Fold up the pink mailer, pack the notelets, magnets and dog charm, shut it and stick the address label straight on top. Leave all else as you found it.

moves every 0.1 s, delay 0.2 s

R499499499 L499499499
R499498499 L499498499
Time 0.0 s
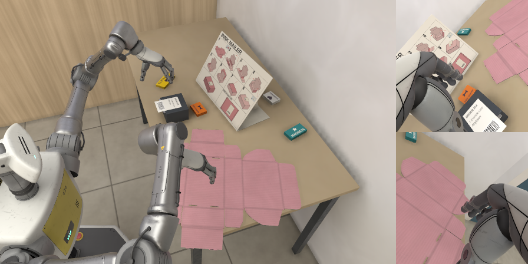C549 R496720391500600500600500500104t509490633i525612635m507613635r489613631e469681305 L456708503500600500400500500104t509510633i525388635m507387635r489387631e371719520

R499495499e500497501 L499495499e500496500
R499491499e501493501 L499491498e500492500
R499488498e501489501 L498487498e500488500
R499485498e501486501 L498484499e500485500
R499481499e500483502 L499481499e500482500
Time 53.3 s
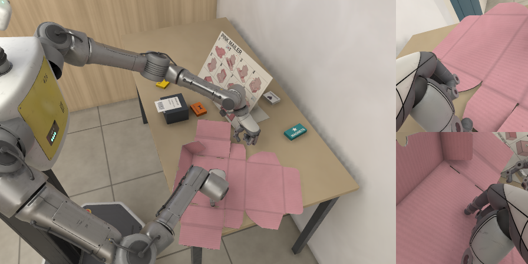C549 R515768406501600501515498599073t509490632i517612634m507547580r489543572e458698316 L551763458488599493421495561011t515481622i522455569m507453580r489457572e457687497

L498511492505503499500
L498499484501508498500
L496488479499516496500
L493482476498523495500
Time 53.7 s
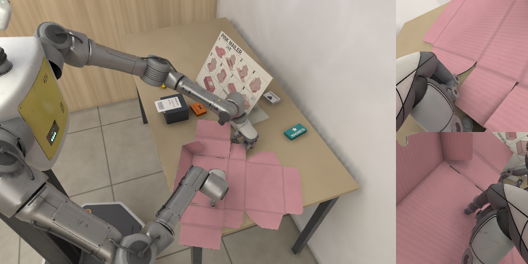C549 R515768406501600502515498599073t509490632i517612634m507547580r489543572e458698316 L551771459490599507422488561011t515480622i522455569m507453580r489457572e457689493

L491481474498527494500
L490483472497529493500
Ri503486504 L489488470496529493500e506494497
L488492469496528493500e507496492
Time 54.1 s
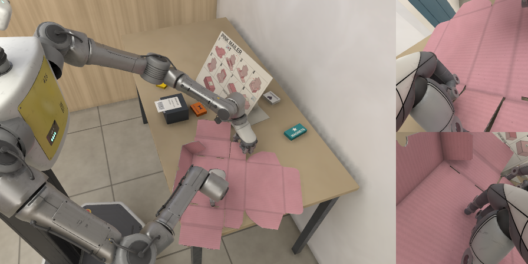C549 R515768406501600502515498599073t509489632i517612634m507547580r489543572e458698316 L548764449500600507444494583011t514481622i522455569m507453580r489457572e457687495

L489497469496526494500
L490502470495524494500
L492507474496519496500
L493510480497513497500
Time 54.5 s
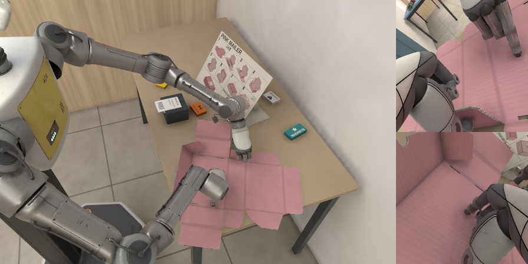C549 R515768406501600501515498599073t509489632i516612634m507547580r489543572e458698316 L544761434514599497488504599011t514481622i522455569m507453580r489457572e460687491

L496507488498507498500
hold
L500501500
hold
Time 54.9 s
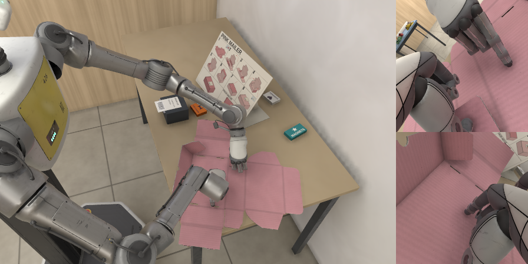C549 R515768406501600501515498599073t509490632i516612634m507547580r489543572e458698316 L541764427517598491505508600011t514481622i522455569m507453580r489457572e460688486

hold
L500502500
L500505498500501501500
L499507497500502501500
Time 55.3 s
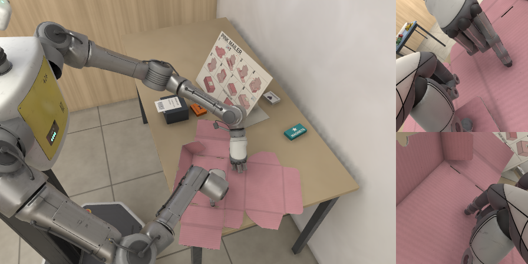C549 R515768406501600501515498599073t509490632i516612634m507547580r489543572e458698316 L541764426517598491505508600011t515481622i522455569m507453580r489457572e460688485

L499507496500502500500
L499507497
L499507497500501500500
Ri504486503 L499502499
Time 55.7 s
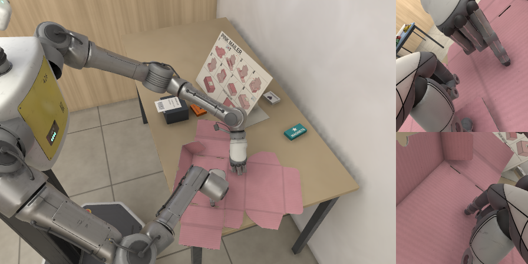C549 R515768406501600501515498599073t509490632i516612634m507547580r489543572e458698316 L541767425517598491507508599011t515480622i522455569m507453580r489457572e461689482

L500496503500501500500
L501493506
L501490506
L501488512501500499500
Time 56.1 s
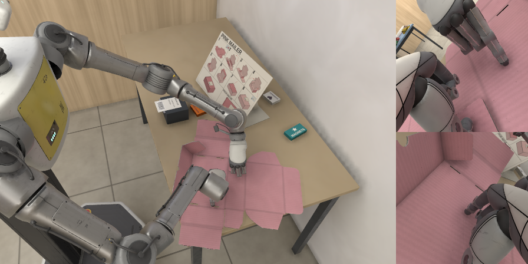C549 R515768406501600502515498599073t509490632i516612634m507547580r489543572e458698316 L541767425517598491509508599010t515480622i522455569m507453580r489457572e461689481

L502486520503501497500
L501490517502501497500
L500496508
hold
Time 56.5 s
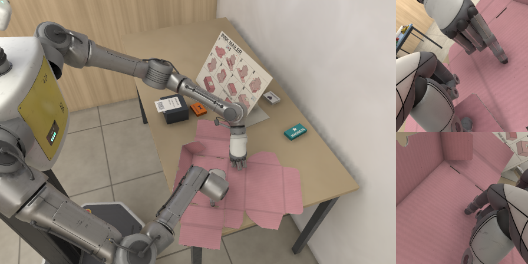C549 R515768406501600501515498599073t509490632i516612634m507547580r489543572e458698316 L542761430519598493509506599010t515480622i522455569m507453580r489457572e460687488

hold
hold
Ri504486504
hold
